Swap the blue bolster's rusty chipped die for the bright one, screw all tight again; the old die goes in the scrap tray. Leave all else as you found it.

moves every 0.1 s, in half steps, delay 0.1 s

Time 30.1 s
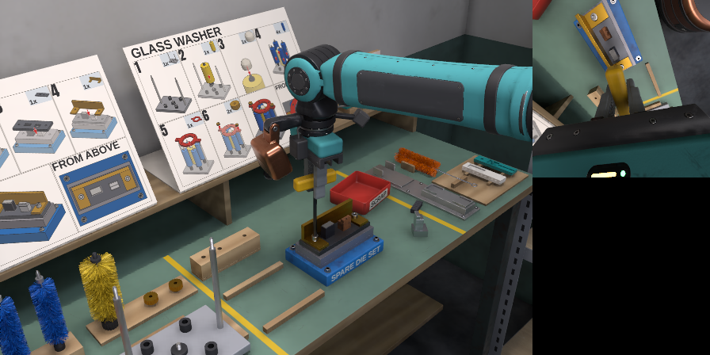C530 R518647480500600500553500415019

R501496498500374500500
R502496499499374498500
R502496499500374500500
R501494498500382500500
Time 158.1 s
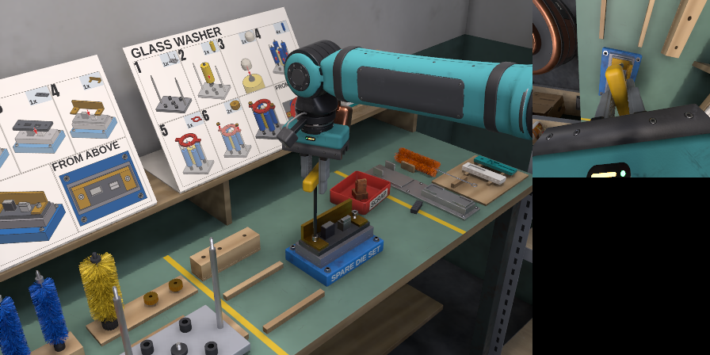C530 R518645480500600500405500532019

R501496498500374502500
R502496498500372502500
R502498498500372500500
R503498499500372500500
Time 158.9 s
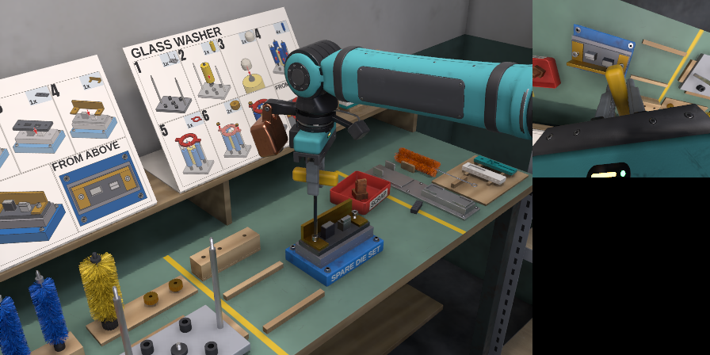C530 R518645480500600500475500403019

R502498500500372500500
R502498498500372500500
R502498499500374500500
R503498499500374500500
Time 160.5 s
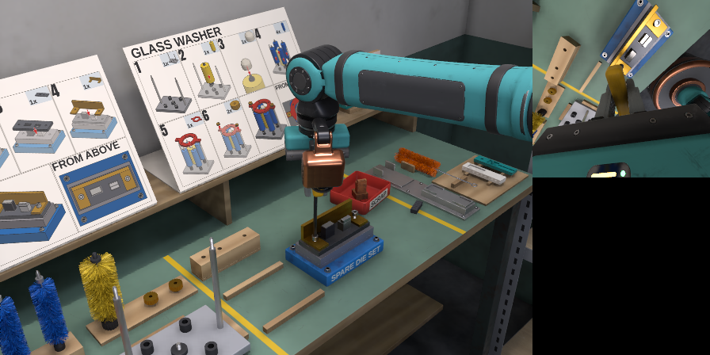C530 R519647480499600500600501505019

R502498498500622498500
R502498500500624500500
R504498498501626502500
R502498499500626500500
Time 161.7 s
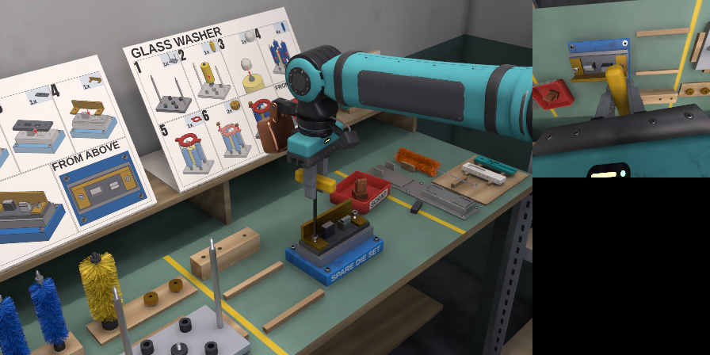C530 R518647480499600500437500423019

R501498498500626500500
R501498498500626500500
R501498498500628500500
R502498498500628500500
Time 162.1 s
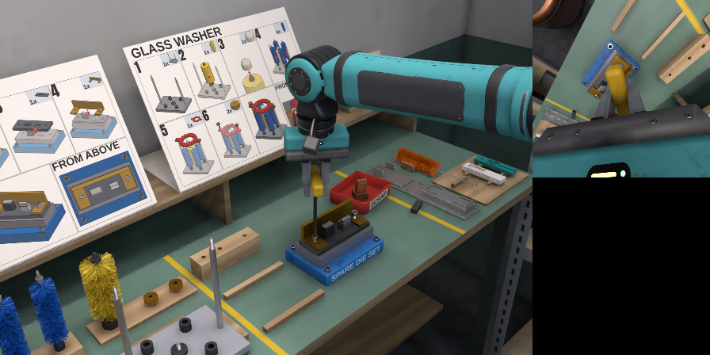C530 R518647480500600500400500504019

R502498498500626500500
R502498499500626500500
R502498499497626499500
R501498499497626500500
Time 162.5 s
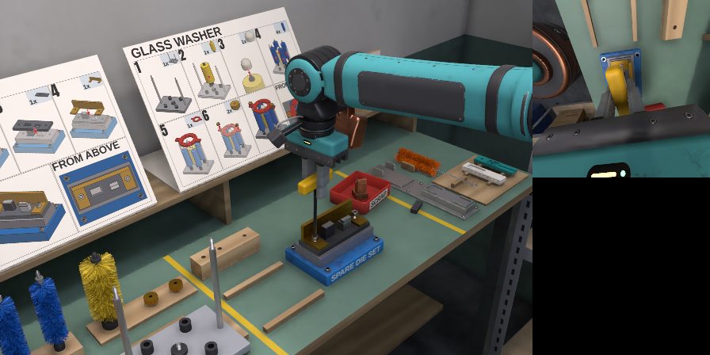C530 R518647480500600501435499576019

R501498498500626500500
R501498498500626500500
R502498500500628500500
R502496500498620502500
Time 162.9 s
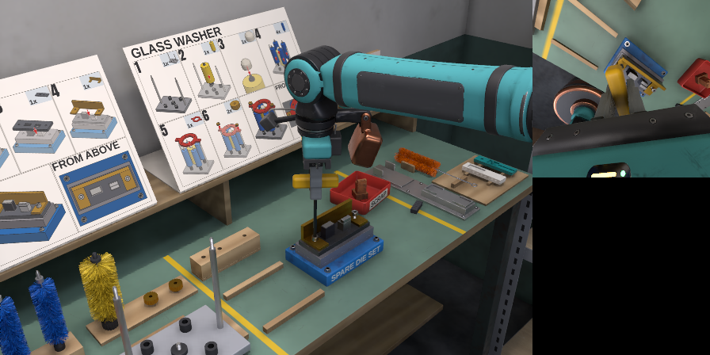C530 R518647480500600501511499599019

R502490500498580500500
R502482499500526500500
R502482499500460500500
R502490499501410502500
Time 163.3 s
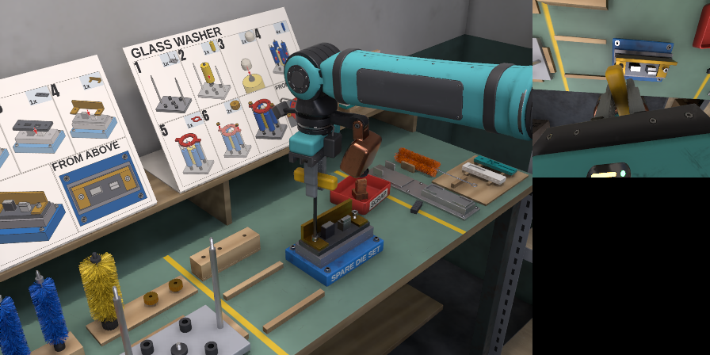C530 R518645480500600500550500586019

R502496499501380502500
R502498499500374500500
R502496498502372500500
R500498498502372500500
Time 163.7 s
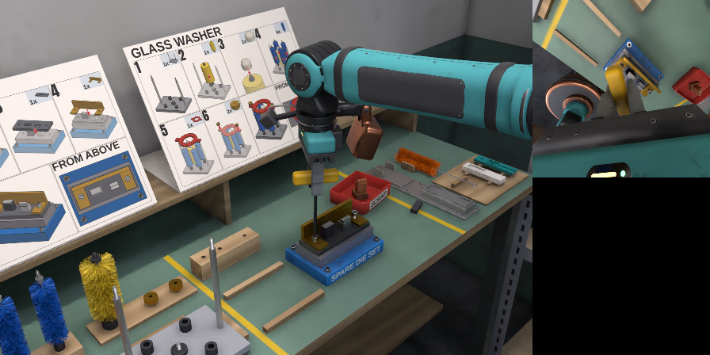C530 R519645481500600500479500598019

R501496498502372501500
R501498498500374500500
R501496499500374500500
R502498499500374500500
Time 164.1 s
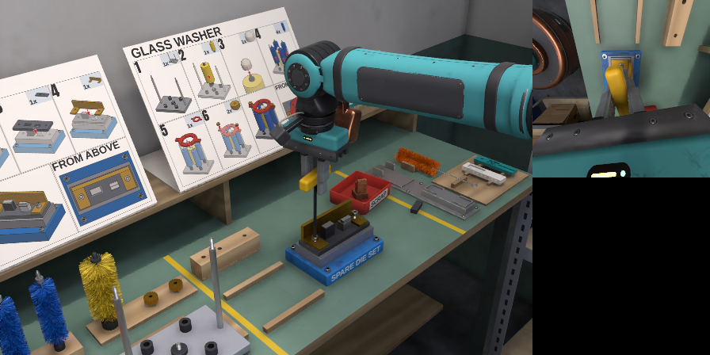C530 R518645480500600500419500559019

R502496499500372500500
R502498500500372500500
R502496498500372502500
R502498498500374502500
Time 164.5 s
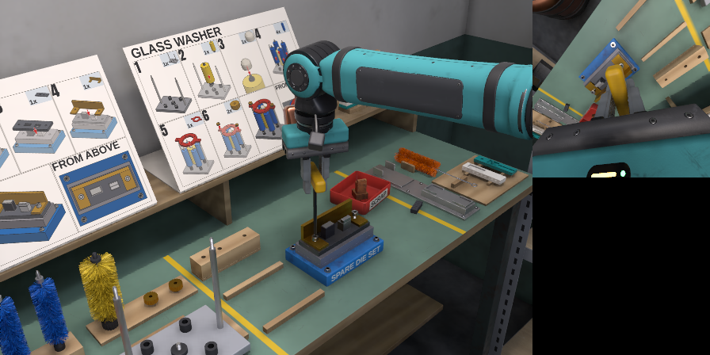C530 R518645480501600500402501481019

R503496497499374502500
R503498499500374500500
R501496499500372500500
R502498499500372500500
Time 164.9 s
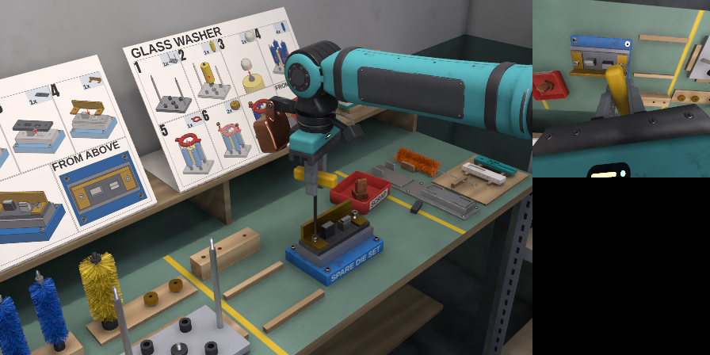C530 R518645480500600500456500410019

R502498499500374500500
R504498499500374500500
R502496498500374500500
R502496499500372500500
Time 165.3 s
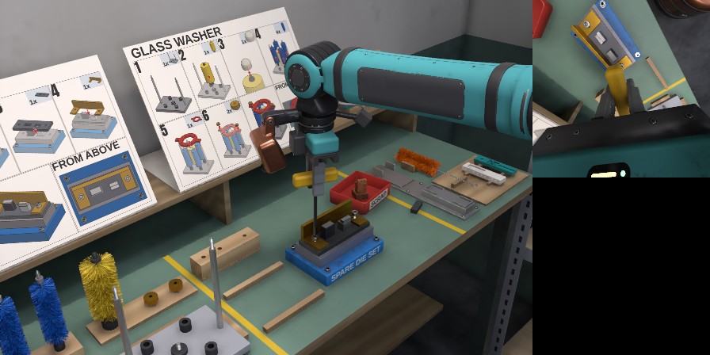C530 R519645480500600500536500407019

R503498499500372500500
R503500500500372500500
R502500499500374500500
R502500499500382500500
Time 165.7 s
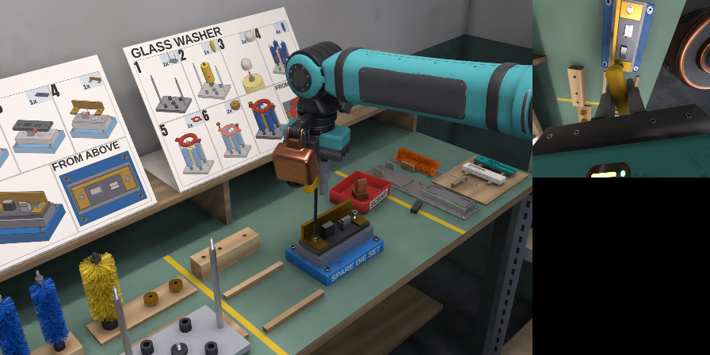C530 R519645480500600500593501464019

R502504499499422498500
R502510500500468498500
hold
hold
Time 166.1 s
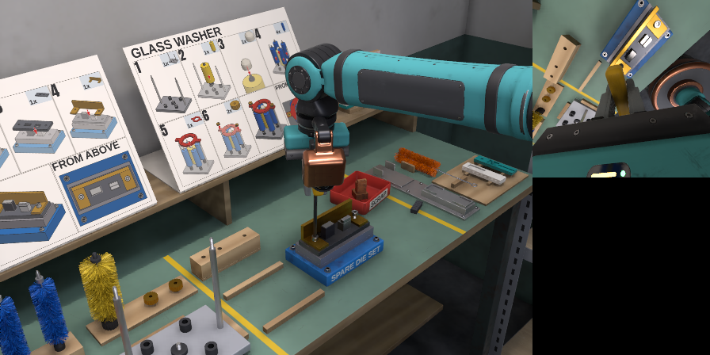C530 R519647480500600500600500507019

R502498500500502500500
hold
hold
R502498498502546500500
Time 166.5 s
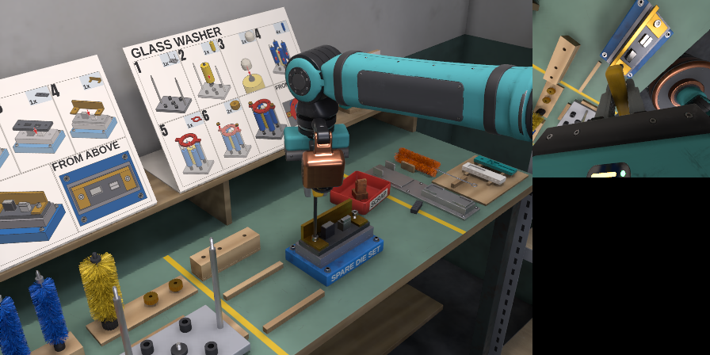C530 R519647480500600499600500506019

R502498498502590500500
R502498498502622500500
R502498498500626500500
R502498499500626500500
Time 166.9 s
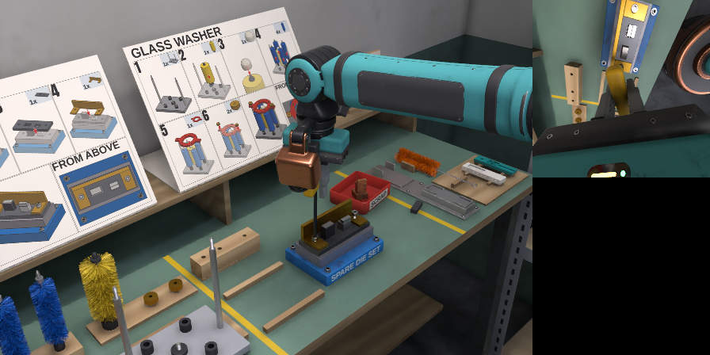C530 R518647480500600500587500452019

R502498499500626500500
R501498499500626500500
R501498498500626500500
R503498499500626500500
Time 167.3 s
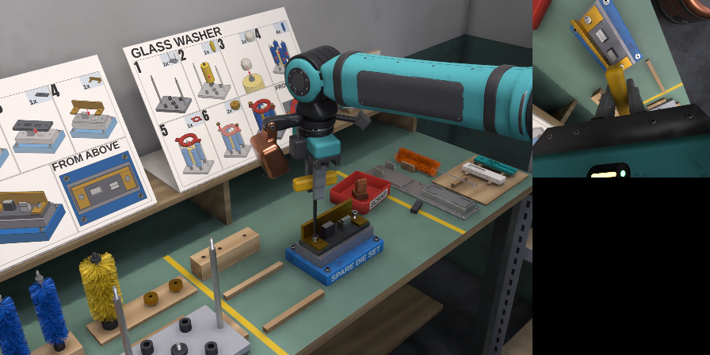C530 R518647480500600500534500406019

R502498498500626500500
R502498498500628500500
R501498498499628498500
R502498499499626498500
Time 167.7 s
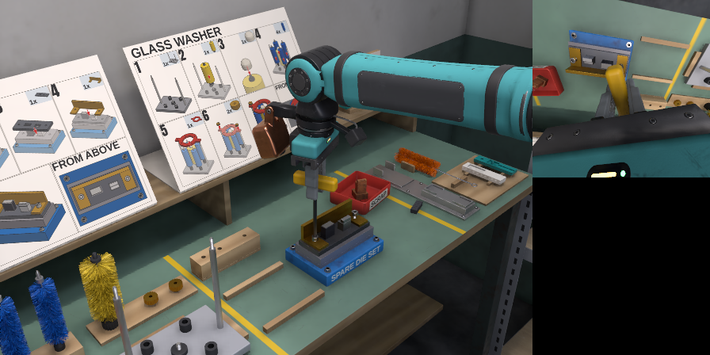C530 R518647480499600500445500416019

R502498499500626500500
R501498498500626500500
R501498498501626498500
R501498498501626498500
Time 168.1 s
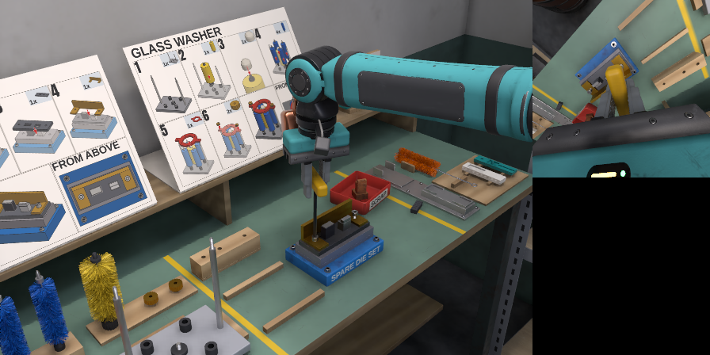C530 R518647480499600500402499483019

R502498498500626500500
R502498500500628500500
R502498499498628501500
R502498499498626501500
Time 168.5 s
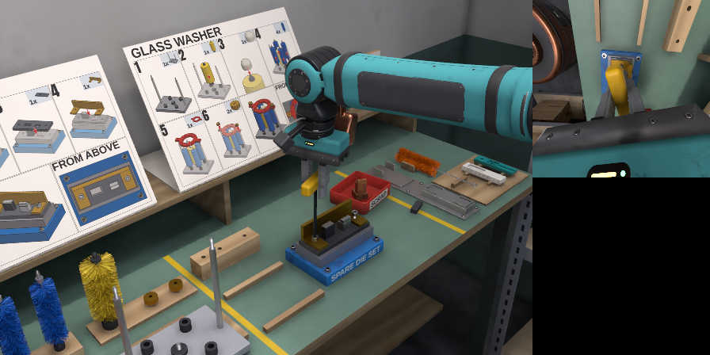C530 R518647480500600501414499552019

R501498499500626500500
R501498498500626500500
R501498498498626499500
R502498500500626500500
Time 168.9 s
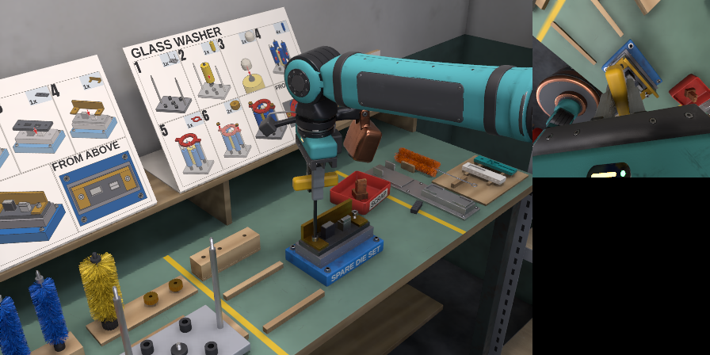C530 R518647480500600501479500598019

R502496500500620502500
R502490500500580500500
R502482499500528500500
R502482499500460500500
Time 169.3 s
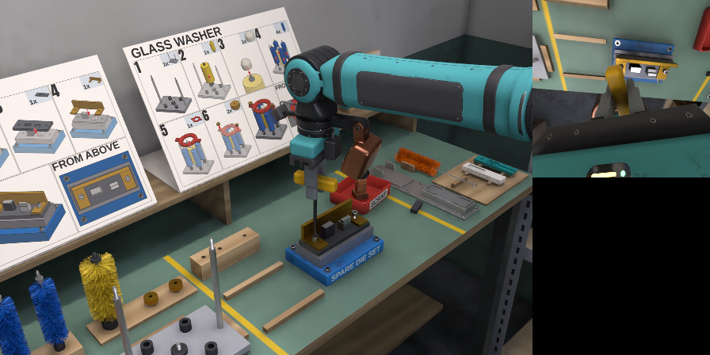C530 R518647480500600500552500586019

R502490499501410502500
R502496499501380502500
R502498499500374500500
R502496500500372500500
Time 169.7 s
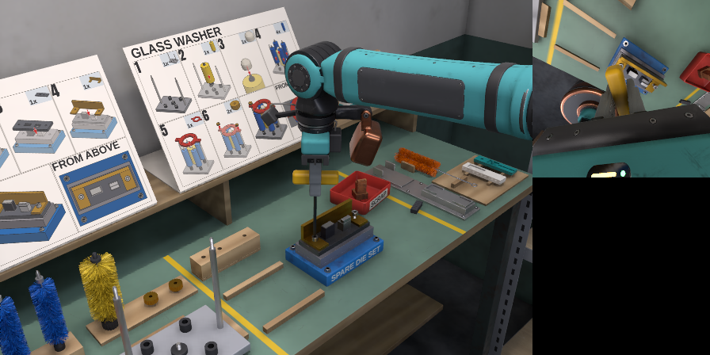C530 R518645481500600500498500600019

R500498498500372500500
R501496498502374501500
R501498498502374501500
R501496499501374501500
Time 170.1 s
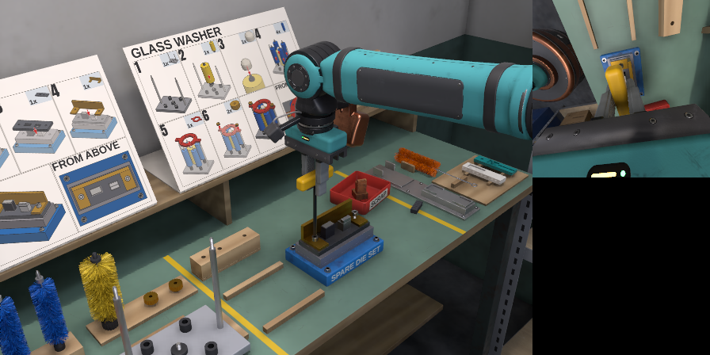C530 R518645481500600500425500567019

R502498499500372500500
R504496498500372500500
R503498497500372500500
R502496498500374500500
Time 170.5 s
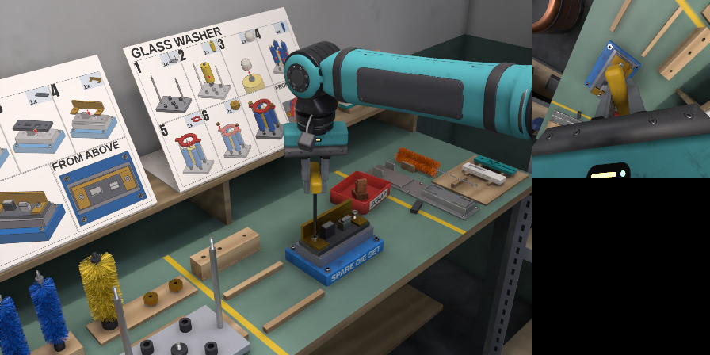C530 R518645481500600500400500500019

R500498498500374500500
R501496498500374500500
R503498500499372502500
R504496499499372501500
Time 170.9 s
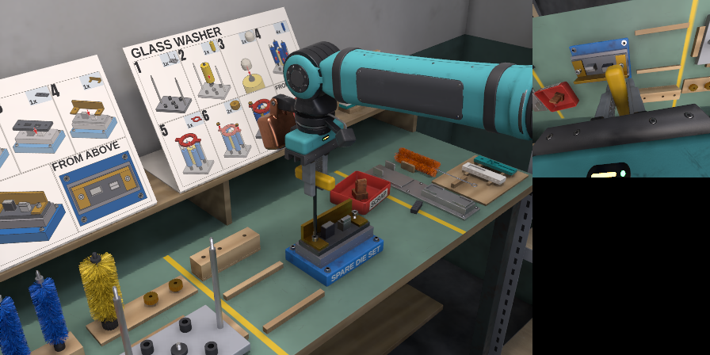C530 R518645480501600500432501427019

R503498498500372500500
R502496499500374500500
R502498500500374500500
R502498500500374500500
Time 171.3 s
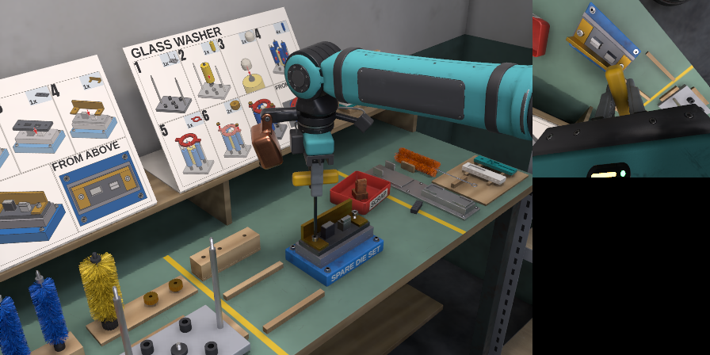C530 R518645480500600500517500402019

R502498499500372500500
R503498499500372500500
R503500500500372500500
R502500499500374500500
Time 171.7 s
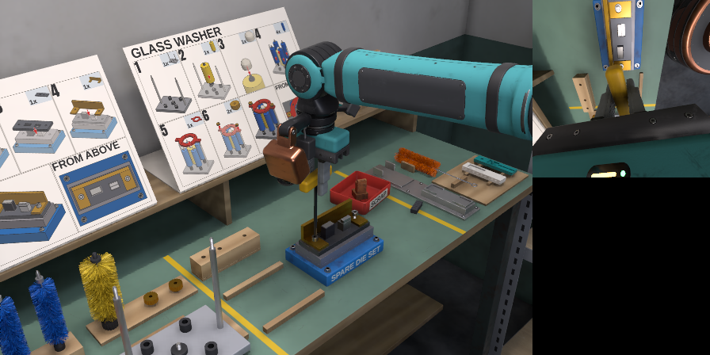C530 R519645480500600500584500446019

R502500499500382500500
R502504499499422498500
R502508500500468498500
R500508498
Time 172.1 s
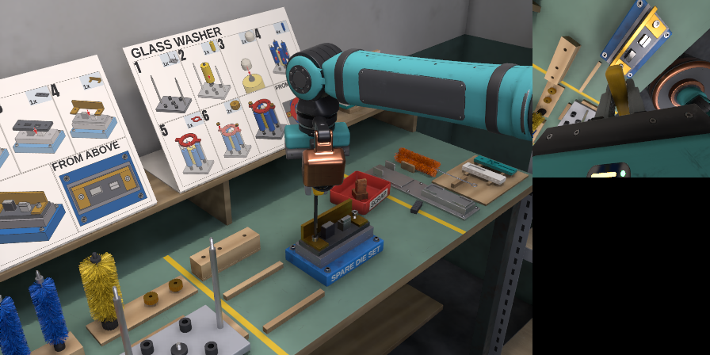C530 R519646480500600500600500507019

hold
R502500500500502500500
hold
hold
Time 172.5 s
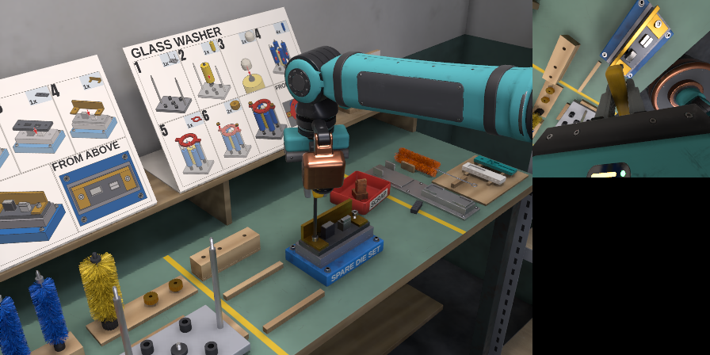C530 R519647480500600500600500507019

hold
R502498498
hold
R502500498
hold
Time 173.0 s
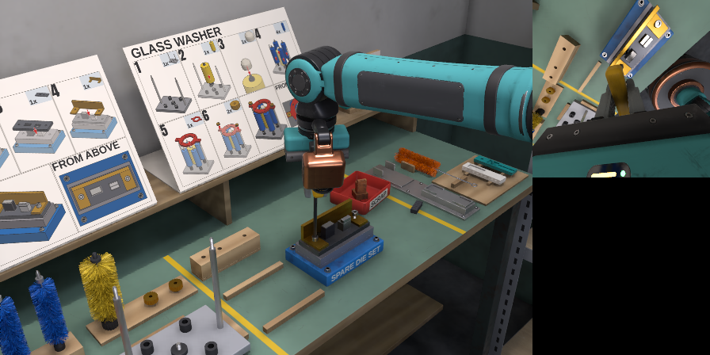C530 R519647480500600500600500507019

R502500498
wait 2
R502500498500546500500
R502500498500592500500
R502500496500622500500
R502500498500628500500
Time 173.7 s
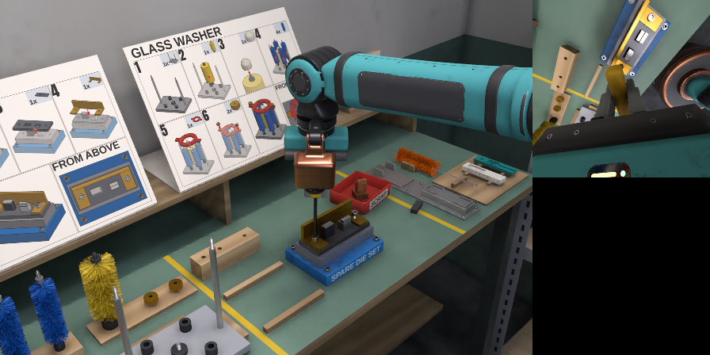C530 R519647480500600500600500491019

R501500497500628500500
R502500499500630500500
R501500499500630500500
R501500498500630500500
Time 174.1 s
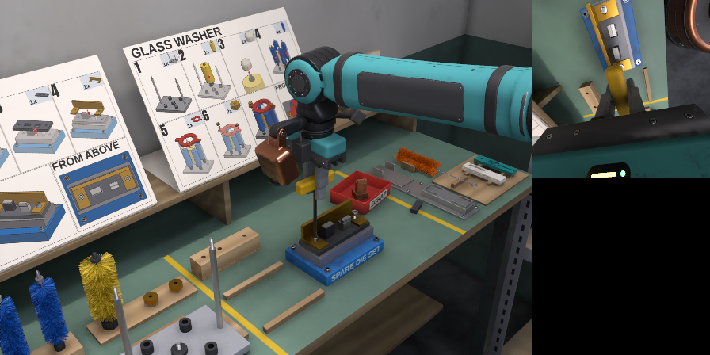C530 R518647480500600500553500415019

R501500498500628500500
R502500498500628500500
R502500498500628500500
R501500498500630500500
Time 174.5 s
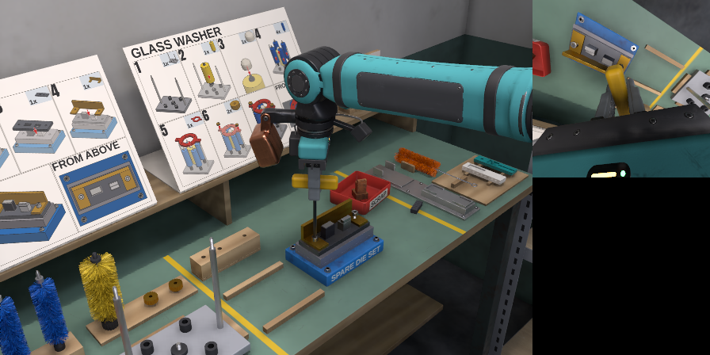C530 R518647480500600500473500404019

R501500497500630500500
R502500499500628500500
R501500498499628502500
R501500498498628499500
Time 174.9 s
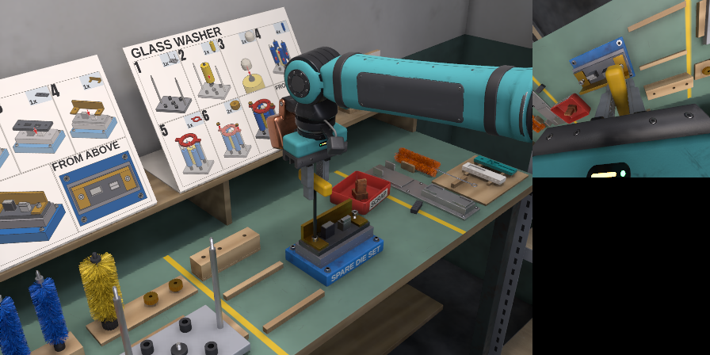C530 R518647480500600501411500454019

R501500498498630499500
R502500498498630500500
R502500498500630500500
R501500497500628500500
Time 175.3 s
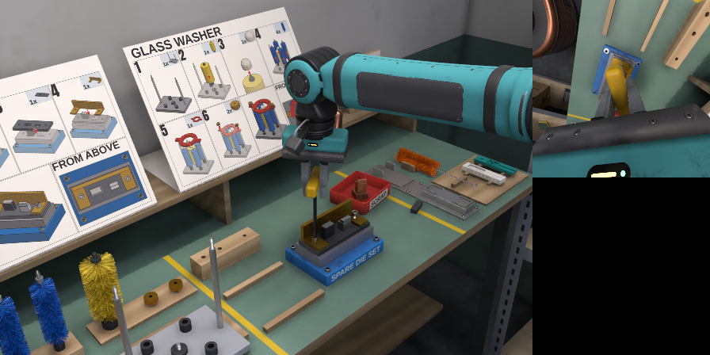C530 R518647480500600500403500525019

R501500497499628498500
R501500499499628501500
R503500499499628502500
R503500499497628501500
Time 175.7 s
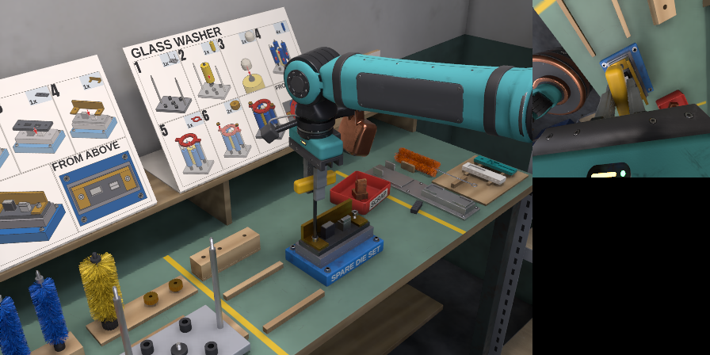C530 R518647480500600501462499593019

R502500498498628500500
R502500498498620500500
R501500498500582500500
R502500499498540501500
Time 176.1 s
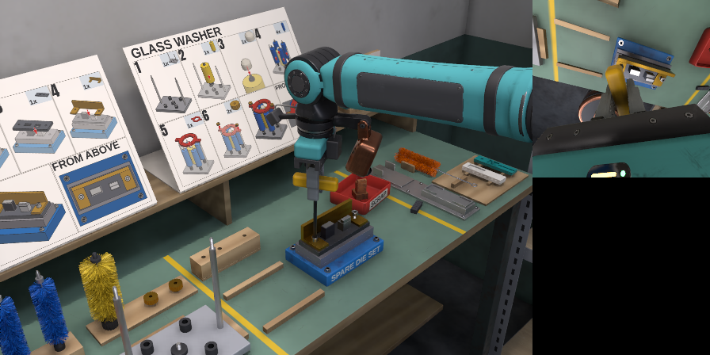C530 R518647480500600500533500594019

hold
hold
hold
R501494497
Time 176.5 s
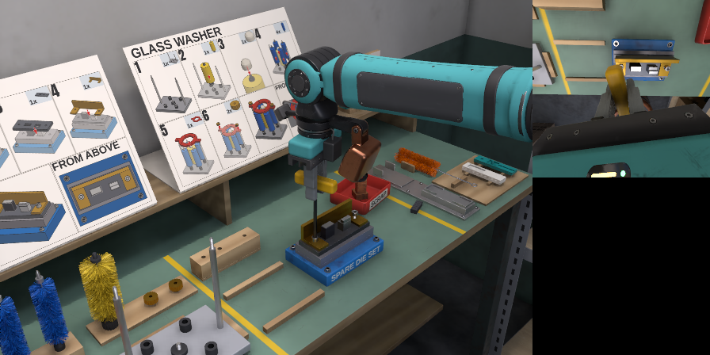C530 R518647480500600500557500582019

R501488497500494500500
R501480497500472500500
R503472498501446502500
R503470498499414503500
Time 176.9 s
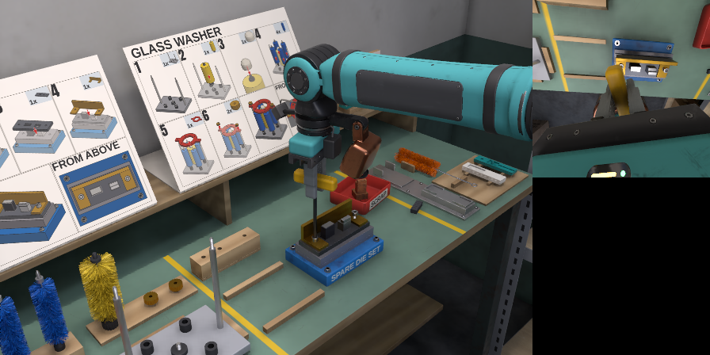C530 R518646480500600500548500588019

R503470501500392500500
R508472506500380500500
R513476511502378500500
R523482516500378500500
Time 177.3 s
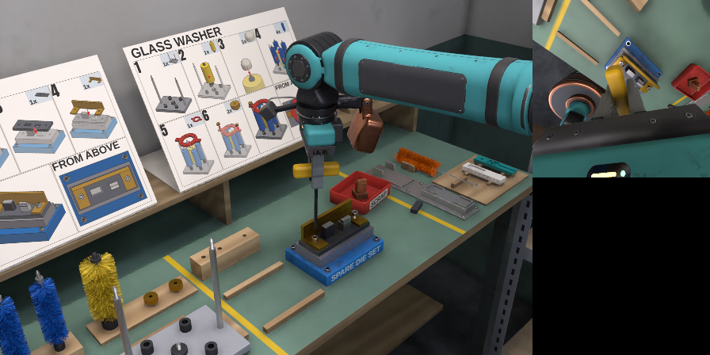C530 R519641481500600500491500600019

R525488520500378500500
R528494524500378500500
R530498524502378501500
R531498521501378502500
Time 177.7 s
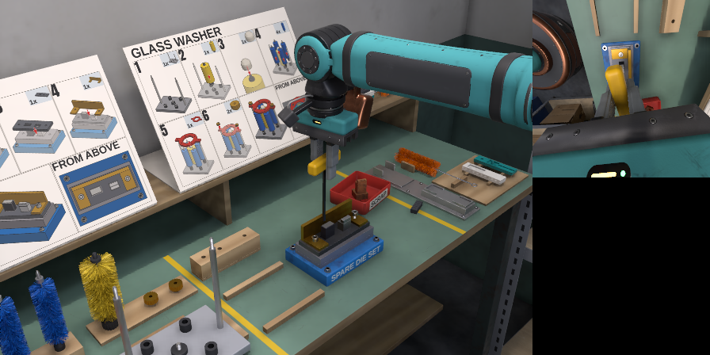C530 R523639484500600499423501564019

R530498522501378502500
R530496522500378500500
R528496523502378500500
R530496523502378500500
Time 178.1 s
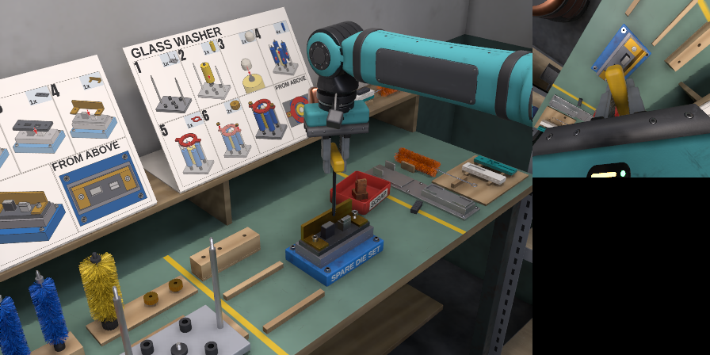C530 R529639489500600499402500480019

R529498521502378501500
R530498521500378500500
R529498521500378500500
R526496520500378500500
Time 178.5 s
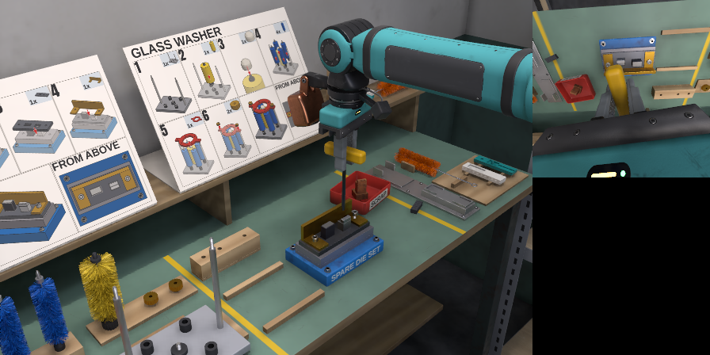C530 R534639494500600500445500416019

R523496517500378500500
R521498515500378500500
R519500514500378500500
R515502510500378500500
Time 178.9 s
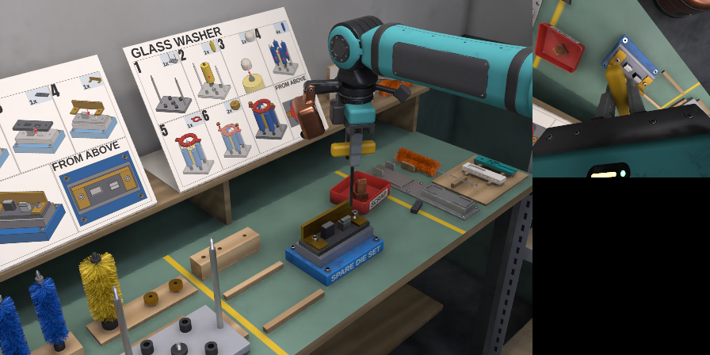C530 R538639497500600500511500401019

R512504508501378498500
R509506505501378498500
R507510504500380500500
R504510502500396500500
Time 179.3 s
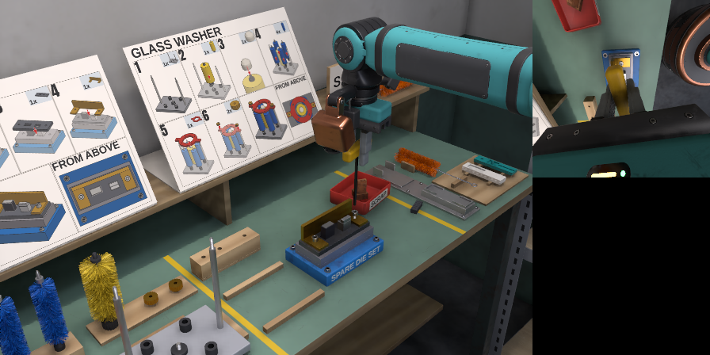C530 R540641499500600500584500446019

R503512501499416498500
R502510499499450498500
R502510498500478500500
hold
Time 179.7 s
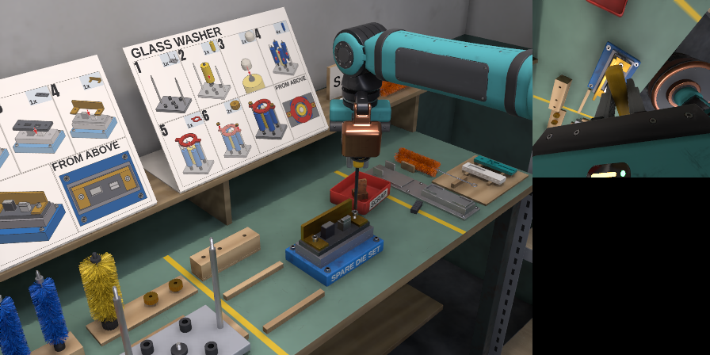C530 R540643499500600500599500490019

hold
R500496498500498500500
hold
hold
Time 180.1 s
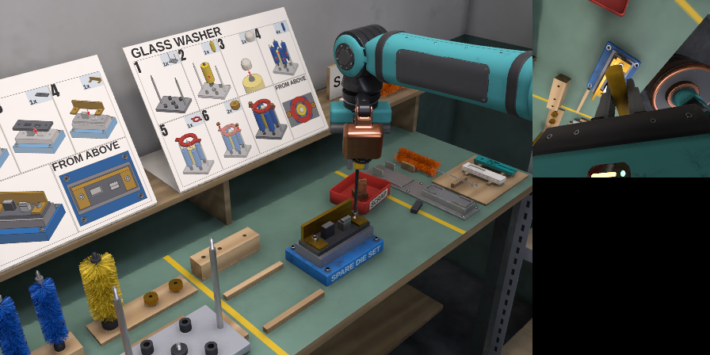C530 R540644499500600500600500493019

R502500498
R502502500
R502504500
R500504500
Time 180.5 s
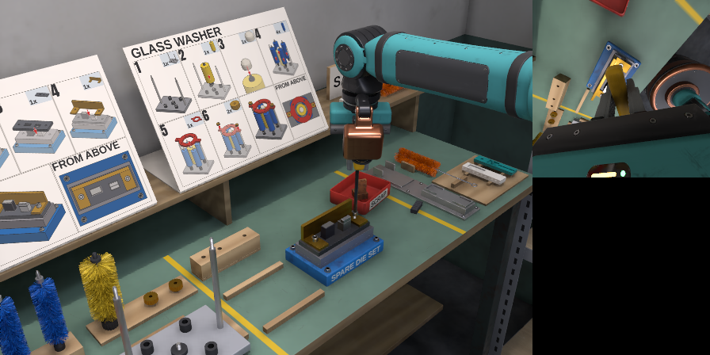C530 R540644499500600500600500493019

R500506498
R500506498
R502504498
hold
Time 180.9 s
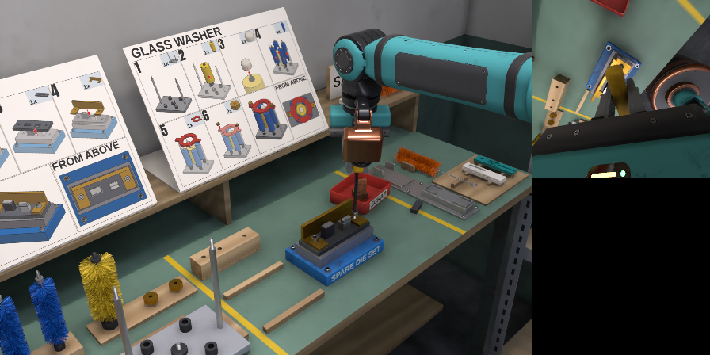C530 R540646499500600500600500493019

hold
R502500498500546500500
R502500498500592500500
R502500498500622500500
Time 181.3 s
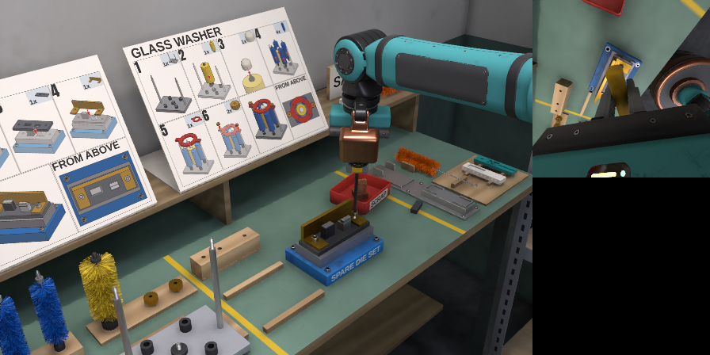C530 R540646499500600500597500477019

R501500497500626500500
R501500497500626500500
R500500497500626500500
R501500498500628500500
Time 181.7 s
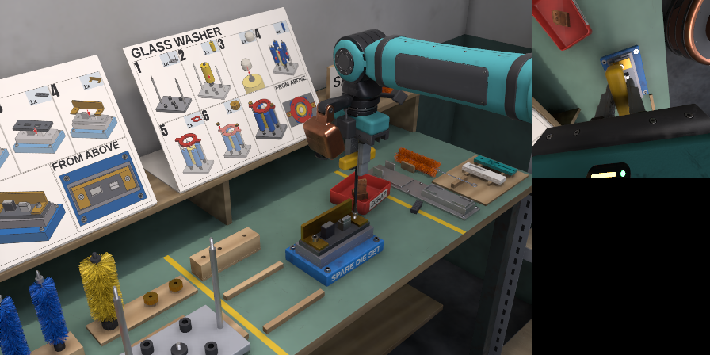C530 R540646499500600500550500414019

R501500498500628500500
R500500498500628500500
R502500498500626500500
R502500498500626500500
